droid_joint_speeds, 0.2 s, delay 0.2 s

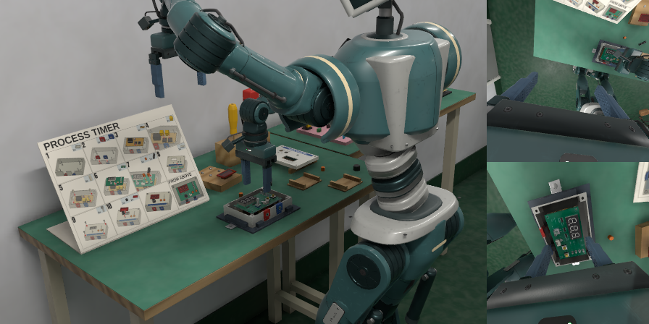R joints 74 2 -96 91 74 -84 1, 367 76 92, 0 0 -100, 100 -2 0, 66. L joints 1 121 25 113 129 -98 33, 321 345 438, 0 0 -100, 0 -100 0, 110. Torso joints 449. Base. Camera -752 1198 818, 67 -64 -38, -71 -71 -4

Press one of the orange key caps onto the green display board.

[-0.02, 0.08, 0.08, -0.28, 0.00, 0.02, 0.96, 0.73, 0.00, -0.01, 0.00, 0.01, -0.01, 0.00, 0.00, 0.00, 0.002, 0.000, 0.000, 0.00]
